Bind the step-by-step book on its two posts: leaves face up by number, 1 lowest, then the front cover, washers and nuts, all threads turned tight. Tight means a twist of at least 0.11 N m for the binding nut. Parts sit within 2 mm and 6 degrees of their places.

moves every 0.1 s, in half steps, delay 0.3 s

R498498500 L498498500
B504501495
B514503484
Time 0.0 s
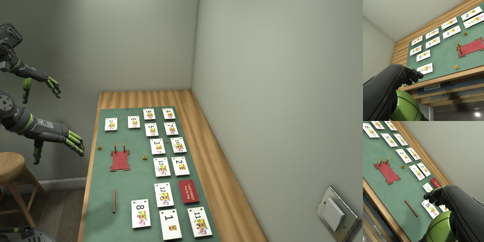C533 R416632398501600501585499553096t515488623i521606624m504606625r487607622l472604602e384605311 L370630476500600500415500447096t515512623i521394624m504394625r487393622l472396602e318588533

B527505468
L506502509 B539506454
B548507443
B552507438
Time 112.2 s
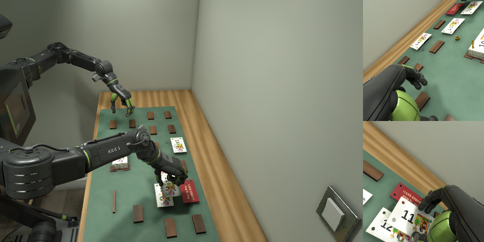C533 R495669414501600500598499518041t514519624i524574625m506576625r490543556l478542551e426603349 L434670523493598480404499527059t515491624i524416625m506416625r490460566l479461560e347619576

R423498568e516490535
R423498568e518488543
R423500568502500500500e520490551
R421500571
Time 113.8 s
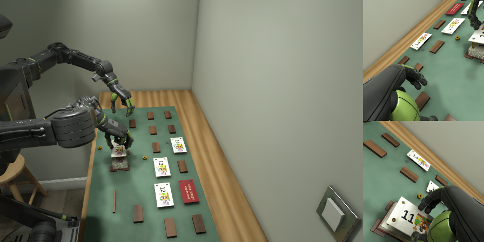C533 R445671461501600501598499518041t514519624i524574625m506576625r490543556l478542551e436599384 L434670523494598480404499527059t515491624i524416625m506416625r490460566l479461560e348619576

hold
R501500496
R501502496498500498500
R500502498
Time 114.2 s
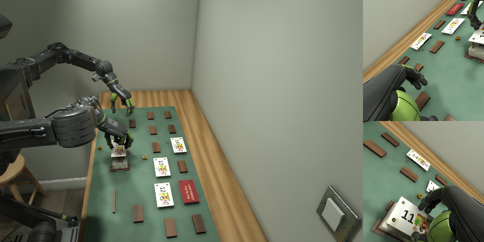C533 R445671461501600501599499517041t514519624i524574625m506576625r490543556l478542551e437600385 L434670523494598480404499527059t515491624i524416625m506416625r490460566l479461560e348619576

R498502498
R500504498
hold
hold
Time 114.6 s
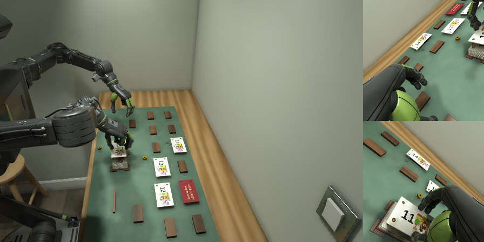C533 R446672461502600500599498517041t514519624i524574625m506576625r490543556l478542551e437600385 L434670523494598480404499527059t515491624i524416625m506416625r490460566l479461560e348619576

hold
R498498498
R498500498
R497510497
R499522496
R500526498
R498524498e502514510
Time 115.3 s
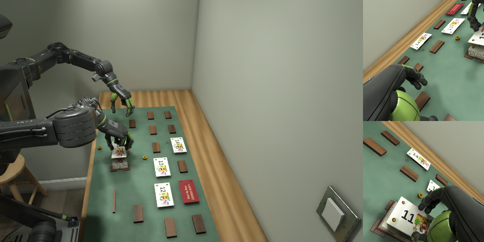C533 R446673461502600500599498517041t514519624i524574625m506576625r490543556l478542551e437601386 L434670523494598480404499527059t515491624i524416625m506416625r490460566l479461560e348619576

R498514498e501506506
Re500500502
hold
hold
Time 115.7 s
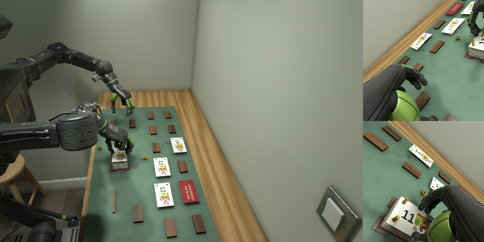C533 R446678461502600500599498517041t514519624i524574625m506576625r490543556l478542551e437604387 L434670523493598480404499527059t515491624i524416625m506416625r490460566l479461560e348619576

hold
hold
R499496496
hold
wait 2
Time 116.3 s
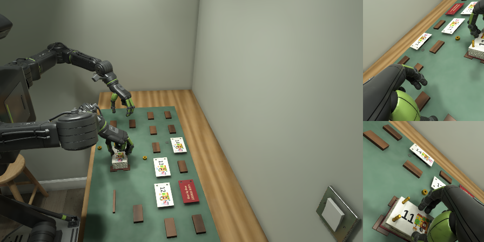C533 R446679461502600500599498517041t514519624i524574625m506576625r490543556l478542551e437604387 L434670523494598480404499527059t515491624i524416625m506416625r490460566l479461560e348619576

Rt502513497i499495499m500493498r500500501l500500501
Rt501504499i500501500m500499499r500499502
Rt501494500i500508500m500506500r500498505l501499504
Rt501490500i500510500m500508500r500498508l501498505
Rt500489500i500509500r500499507
Rt500494500
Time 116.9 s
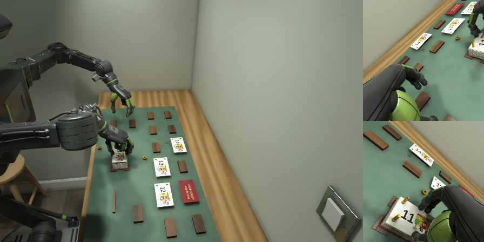C533 R446679461502600500599498517043t515519624i524576625m506578625r490541558l478542553e437604387 L434670523494598480404499527059t515491624i524416625m506416625r490460566l479461560e348619576

Rt500498500r500500502l500500502
hold
R503490493l500500502
R510478488
R526476472
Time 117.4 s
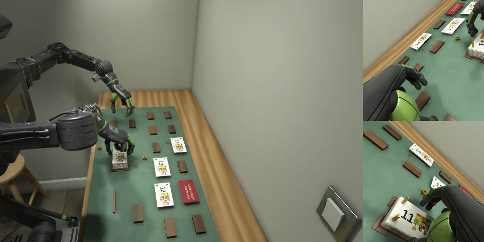C533 R446679461502600500599498517061t515509624i524584625m506584625r490540565l478540557e437604387 L434670523494598480404499527059t515491624i524416625m506416625r490460566l479461560e348619576

R550486448l500499501
R567496432e487498425
R574498426e483496424
R572498427l501500500
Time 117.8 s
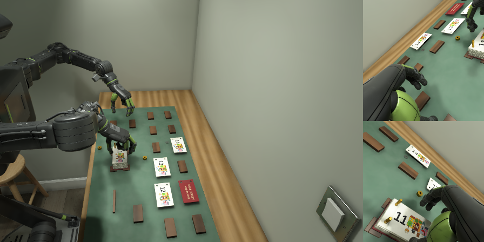C533 R450675456502600500599498517061t515509624i524584625m506584625r490540566l478540559e436602378 L434670523494598480404499527059t515491624i524416625m506416625r490460566l479461560e348619576

R572498427500500502500
R574498426
R572498427e478502448
R572500427502498500500e480502457
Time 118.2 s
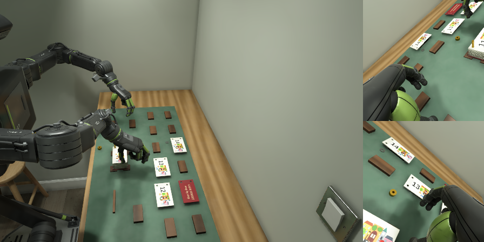C533 R467675440501600500599499517061t515509624i524584625m506584625r490540566l479539560e432602362 L434670523494598480404499527059t515491624i524416625m506416625r490460566l479461560e348619576

R574496426
R567502434
R555514445
R536524461
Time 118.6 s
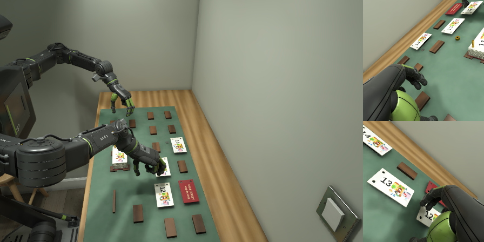C533 R483675424500600501598500518061t515509624i524584625m506584625r490540566l479539560e428603352 L434670523494598480404499527059t515491624i524416625m506416625r490460566l479461560e347619576

R516530480
R505524493
R500510498
hold
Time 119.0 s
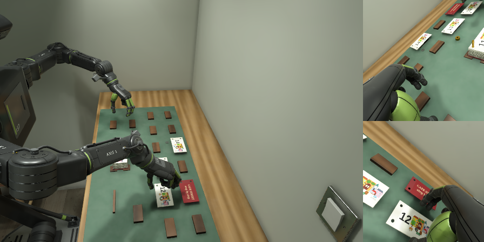C533 R494679413500600501598500518061t515509624i524584625m506584625r490540566l479539560e427607349 L434670523494598480404499527059t515491624i524416625m506416625r490460566l479461560e347619576

hold
hold
R498506500
R498514500
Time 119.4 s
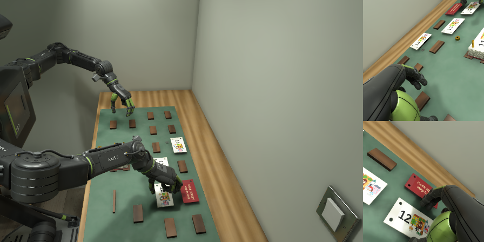C533 R494681413501600501598499518061t515509624i524584625m506584625r490540566l479539560e427608349 L434670523494598480404499527059t515491624i524416625m506416625r490460566l479461560e347619576

R498516500
R498512500
R498506500
Re504494507
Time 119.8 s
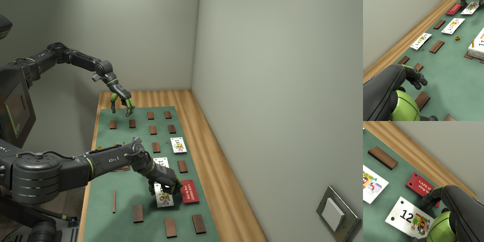C533 R494684413501600500598499518061t515509624i524584625m506584625r490540566l479539560e428610350 L434670523494598480404499527059t515491624i524416625m506416625r490460566l479461560e347619576

hold
hold
Rt500507500i500494500m500494500
Rt500513500i500488500m500488500
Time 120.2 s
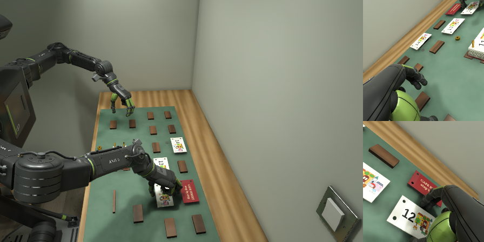C533 R494685413501600501598499518061t515509624i524584625m506584625r490540566l479539560e428609351 L434670523494598480404499527059t515491624i524416625m506416625r490460566l479461560e347619576

Rt500512500i500488500m500488500
Rt500501500i499500500m500500499
Rt500507499i500498500m500497499r500500499l500500499
Rt501509499m500496499r500500497l500500497
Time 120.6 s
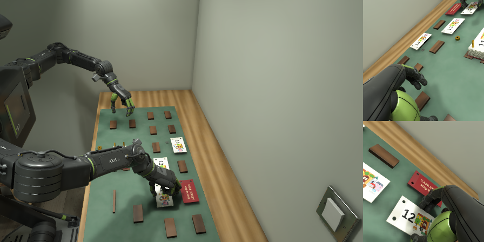C533 R494685414501600501598499518042t515518624i524574625m506576626r490540566l479539560e428609351 L434670523494598480404499527059t515491624i524416625m506416625r490460566l479461560e347619576

Rt501510498i500495499m500494499
Rt501511498i499496499r500500497l501500497
Rt501512498i499495499m500493498r500500497
Rt501514498l500501498
R498496498t501515497i500494499m500492498r500500497l500500498
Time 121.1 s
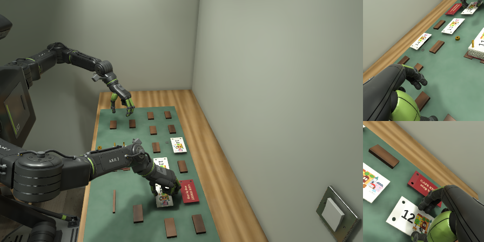C533 R494685414501600501598499518042t515519624i523574625m506576625r490540562l479539556e428609351 L434670523494598480404499527059t515491624i524416625m506416625r490460566l479461560e348619576

R498478498
R496456501r500501497l500501498
R486436511
R471428525
R449444546t502515497i499494499r500501499l500501498
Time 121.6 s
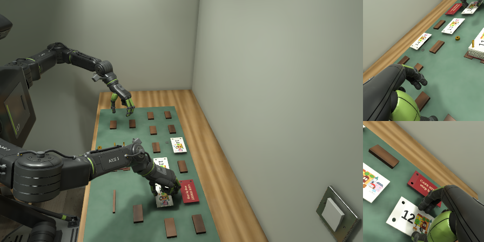C533 R494682414501600501598499518042t514519624i524574625m507576625r490540559l479540554e427607350 L434670523493598480404499527059t515491624i524416625m506416625r490460566l479461560e348619576

R430468565e508472525
R422486573e515476538
R420494575r499501499e519482547
R418500575
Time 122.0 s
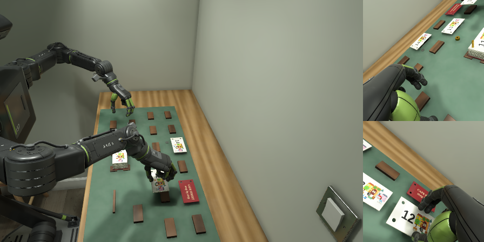C533 R484669423501600501598499518042t514519624i524574625m507576625r490541557l478542551e427601352 L434670523494598480404499527059t515491624i524416625m506416625r490460566l479461560e347619576

R418500575
R420498573500502500500
R418498574e521490575
R421500571e516488582
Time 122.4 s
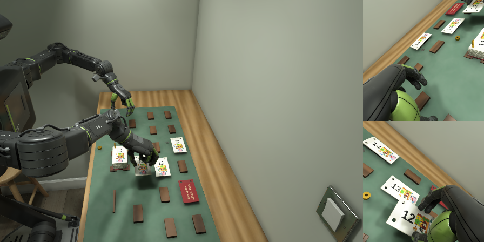C533 R469669439501600501598499518042t514519624i524574625m507576625r490542556l478542551e431598363 L434670523493598480404499527059t515491624i524416625m506416625r490460566l479461560e348619576

R428500565
R449504546
R469510525
R486506509
